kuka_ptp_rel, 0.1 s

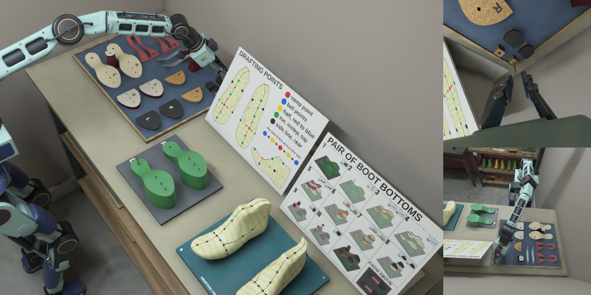R joints -3 76 -43 38 38 40 10, 855 -201 98, 51 -28 -81, 50 86 1, 24. Torso joints 412. Base. Camera 8 -1260 1323, 39 50 -77, 79 -61 1

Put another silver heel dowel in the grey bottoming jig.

PTP_REL {A1 -0.08, A2 0.27, A3 0.00, A4 0.20, A5 -0.02, A6 -0.39, A7 0.31}
